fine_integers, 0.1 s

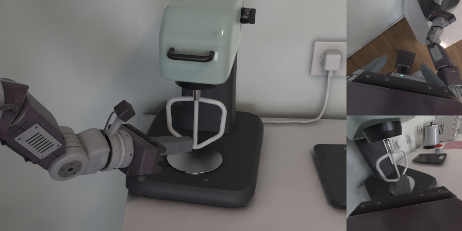R 737 -59 96, 96 -8 -27, -8 -100 0, 0. L 393 105 354, 0 0 -100, 0 -100 0, 110. Camera 80 -724 635, 61 65 -46, 73 -68 1
73716,-5913,9570,24655,-927,18625,0,39342,10541,35392,-31412,-20,25,11000

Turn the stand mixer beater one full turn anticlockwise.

71328,-2259,9839,24642,-955,18589,49,39339,10594,35386,-31416,-19,-3,11000
